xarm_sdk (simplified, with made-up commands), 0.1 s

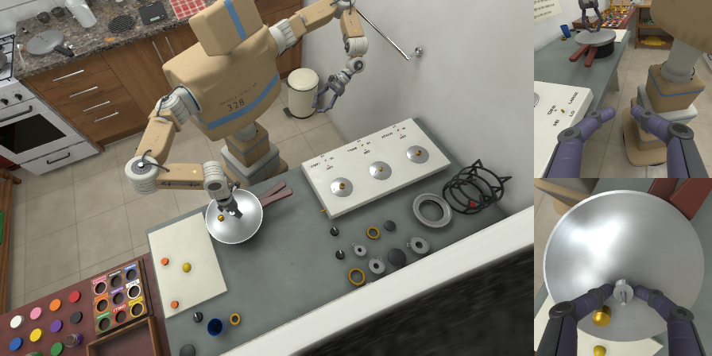R 348 -342 932, 0 0 -100, 97 23 0, 25, tips 0 -20 146, 0 21 146. L 265 251 1005, -10 -84 -53, -99 12 0, 18, tips 0 18 146, 0 -17 147. Base. Camera 793 -440 1970, -39 26 -88, 68 73 -8
right.set_servo_cartesian([348.2, -341.6, 931.6, -179.7, 0.0, 103.4])
right.set_gripper_position(168)
right.move_thumb(0.0, -20.4, 145.6)
right.move_index(0.0, 21.2, 145.8)
left.set_servo_cartesian([264.5, 251.5, 1004.7, -179.9, -58.2, -96.9])
left.set_gripper_position(124)
left.move_thumb(0.0, 17.9, 146.0)
left.move_index(0.0, -17.1, 146.9)
base.move(0.0, 0.0, 0.0)

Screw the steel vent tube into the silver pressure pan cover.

right.set_servo_cartesian([348.9, -342.0, 931.5, -180.1, -0.2, 130.9])
right.set_gripper_position(172)
right.move_thumb(0.0, -21.4, 145.6)
right.move_index(0.0, 21.0, 145.7)
left.set_servo_cartesian([264.3, 251.6, 1004.7, -180.2, -58.2, -96.7])
left.set_gripper_position(122)
left.move_thumb(0.0, 18.2, 145.9)
left.move_index(0.0, -16.8, 146.8)
